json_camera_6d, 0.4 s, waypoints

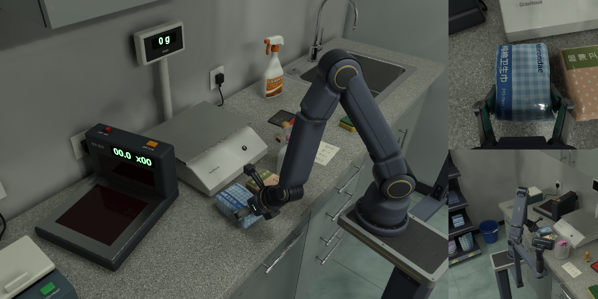R 59 171 1074, -42 32 85, 75 -40 52, 81. Camera 1716, 0 -80 -59
{"arm": {"position": [0.059, 0.171, 1.074], "rotation": [-0.505, -0.860, 0.079, 0.755, -0.395, 0.524], "gripper": 0.081}}

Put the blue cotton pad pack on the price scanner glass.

{"arm": {"position": [0.059, 0.171, 1.074], "rotation": [-0.505, -0.859, 0.077, 0.754, -0.397, 0.523], "gripper": 0.067}}
